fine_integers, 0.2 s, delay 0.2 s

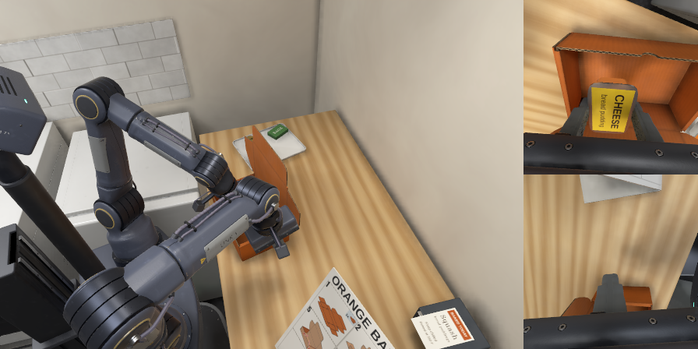R 404 -173 202, 21 1 -98, -98 0 -21, 0. L 393 32 124, 33 1 -94, -1 100 1, 54. Base. Camera 209 -588 933, 26 65 -72, 90 -43 -6
40442,-17253,20222,-21132,21064,-2134,0,39310,3244,12404,-121,28074,121,5371,0,0,0

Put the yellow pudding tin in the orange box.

40434,-17245,20225,-21127,21057,-2116,0,39022,1072,12431,-96,28069,45,5123,-11,-7,-1
